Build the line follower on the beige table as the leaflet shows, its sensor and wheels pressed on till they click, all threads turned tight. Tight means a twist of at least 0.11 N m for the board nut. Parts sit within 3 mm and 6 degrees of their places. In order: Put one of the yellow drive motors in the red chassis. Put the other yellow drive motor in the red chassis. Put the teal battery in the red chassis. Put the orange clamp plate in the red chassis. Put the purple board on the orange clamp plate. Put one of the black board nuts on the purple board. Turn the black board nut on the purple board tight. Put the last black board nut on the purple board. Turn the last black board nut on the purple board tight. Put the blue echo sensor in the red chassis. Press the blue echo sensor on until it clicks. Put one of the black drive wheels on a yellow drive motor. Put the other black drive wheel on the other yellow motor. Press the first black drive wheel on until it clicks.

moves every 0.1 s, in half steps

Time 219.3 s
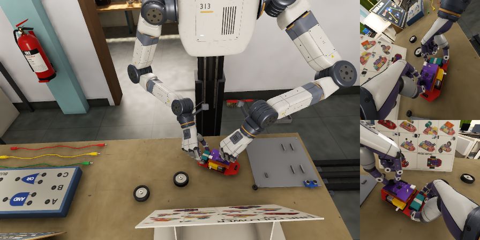C544 R515688388551584482472497404033t521515624i516583625m506544573r490540565l478540558e444643483 L537677377503600502593497536004t515467624i516439626m507456567r491460559l479460553e633620417

Lm500500497r500499497l500500498
hold
Lm500500497l500499499
hold
Lm500499498r499499499l500499499
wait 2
Lt501496499i501504499m500501502r500501501l500500501
Lt500504500i500496500m500501503r501501503l500501502
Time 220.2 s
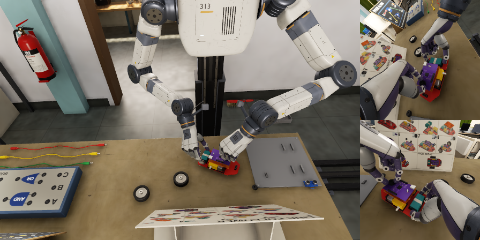C544 R515688388551584482472497404033t521515624i516583625m506544573r490540565l478540558e444643483 L537677377503600502593497536005t515467624i516439626m507455563r490459557l478459551e633620417

Lt500505500i500495500m500501503l501501503
Lm500500503r500500503
Lt501502500i499498500l501500502
Lm500500502r500500502
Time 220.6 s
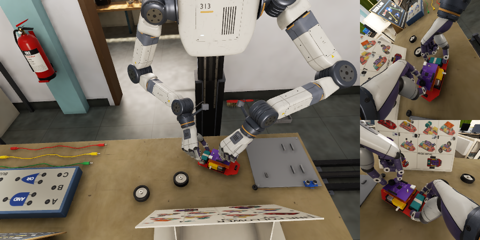C544 R515688388551584482472497404033t521515624i516583625m506544573r490540565l478540558e444643483 L537677377503600502593497536011t515471624i516435626m507456566r491459560l479460554e633620417

Lt501499500i499502500l500500501
Lt501495499i501506499m500500502l500500501
Lt501490498i502511498r500501501
Lt501487498i502513498l500500501
Lt498490498r500500501
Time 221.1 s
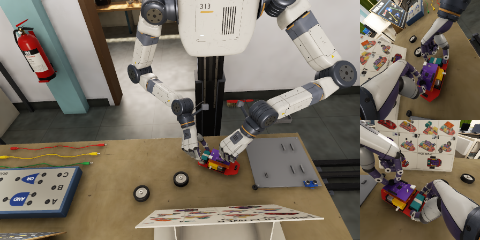C544 R515688388551584482472497404033t521515624i516583625m506544573r490540565l478540558e444643483 L537677377503600502593497536005t516467624i516439626m507456569r491460562l479460556e633620417

Lt497490498i501511497
Li503511496m500500501r500500501
Lt497489497
Lt497488497i504512496
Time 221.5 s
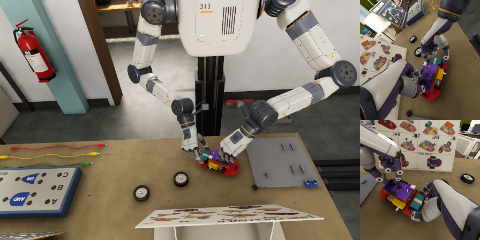C544 R515688388551584482472497404033t521515624i516583625m506544573r490540565l478540558e444643483 L537677377503600502593497536004t514466625i518439626m507456570r491460563l479460556e633620417

Lt496487498i504513497
Ll500500501
Lt497486498i502512497
Li500512496
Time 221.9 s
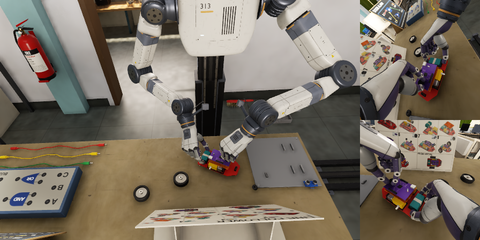C544 R515688388551584482471497404033t521516624i516583625m506544573r490540565l478540558e444643483 L537677377503600502593497536000t509462625i523448625m507456570r491460563l479460557e633620417

Lt500492498i501505498
Lt496499499i503496501
Lt492504500i506490503
Lt492505500i505491503
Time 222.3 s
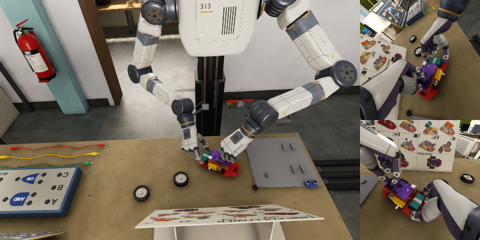C544 R515688388551584482471497404033t521516624i516583625m506544573r490540565l478540558e444643484 L537677377503600502593497536000t504463625i527445625m507456570r491460563l479460557e633620417

Lt498506499i501491501
Lt506507499i494492500
Lt511507500i489493500
Lt501500500i499500500
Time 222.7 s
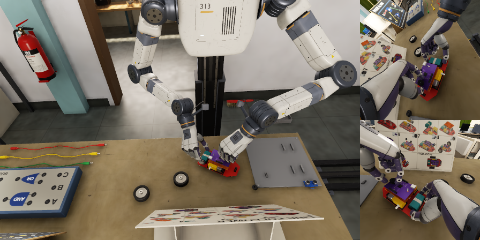C544 R515688388551584482471497404033t521515624i516583625m506544573r490540565l478540558e444643484 L537677377503600502593497536009t510470624i520436626m507456570r491460563l479460557e633620417

Lt500499500i499500500m500500501
Lt505502500i496499499m499500504r499500502l500500501
Ll500501503
hold
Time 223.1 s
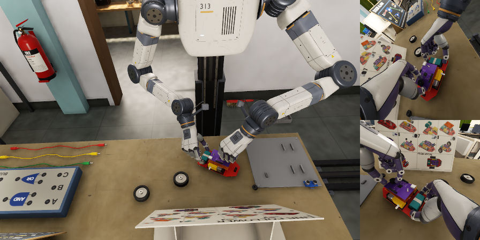C544 R515688388551584482471497404033t521515624i516583625m506544573r490540565l478540558e444643484 L537677377503600502593497536011t514471625i517435625m506456573r490460565l478461559e633620417

Li499499500m500500501r500499502l500500501
L499492498i499500500
L499480498l501500500
L501476497
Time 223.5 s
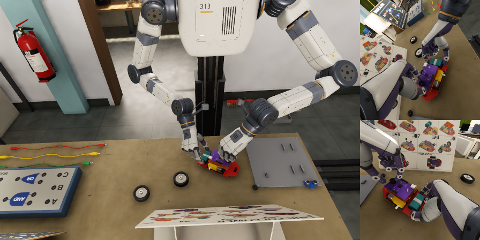C544 R515688388551584482471497404033t521515624i516583625m506544573r490540565l478540558e444643484 L537674377502600501593497536012t515472624i516434625m506456574r490459566l479461560e633619417

L501482497i499500500
L501490497
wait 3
Lt500501500i500499501m500500501
L499502498t500508501i500493501m500499506
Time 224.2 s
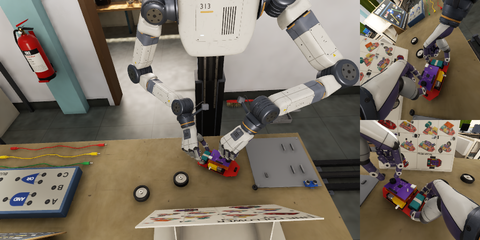C544 R515688388551584482471497404033t521515624i516583625m506544573r490540565l478540558e444643484 L537672377503600502593497536012t515472624i515434626m506456574r490459566l479461560e634619416

Lt500522502i502479502m499492529
Lt501530501i505469500m498465547
Lt501531498i507475500m498443543
Li504485498m501447522
